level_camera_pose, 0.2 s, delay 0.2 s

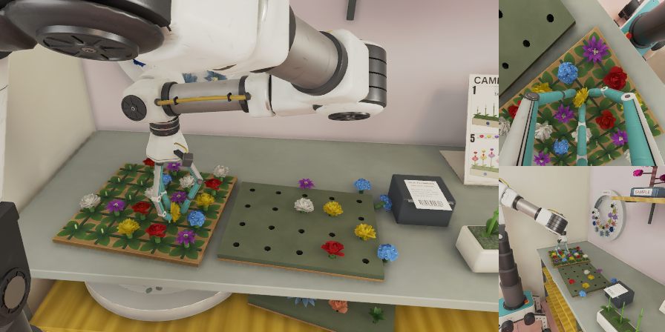R -169 555 718, -1 100 0, -99 -1 -17, 25, tips 0 -20 199, 18 10 199, -15 9 198. Base. Camera 604, 0 52 86, 100 -1 0
R458639429499600500401499483025t500500500i500500500m500500500 B500500500

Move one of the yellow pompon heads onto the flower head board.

R458635429501600501403501476010t500502499i496497499
